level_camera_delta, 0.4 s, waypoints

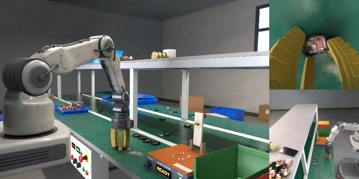R -66 365 1017, 0 100 -1, 83 0 56, 43. Camera 377, 0 8 100, 100 -1 0

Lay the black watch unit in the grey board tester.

R500484500500500499496
